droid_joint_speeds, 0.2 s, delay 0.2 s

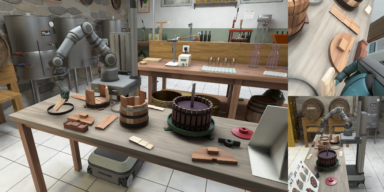R joints 34 30 24 104 7 43 -92, 467 -66 101, -4 -35 -94, 30 89 -35, 18, tips 14 18 105, 14 59 105, 6 38 53. Torso joints 539. Base. Camera 1226 787 514, -86 -37 -36, -39 92 0

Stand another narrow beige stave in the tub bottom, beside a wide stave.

[-0.19, 0.18, 0.06, -0.28, -0.09, 0.70, 0.01, 0.97, 0.000, 0.000, 0.000, 0.000, 0.000, 0.000, 0.000, 0.000, 0.000, 0.000, 0.000, 0.000, 0.00]
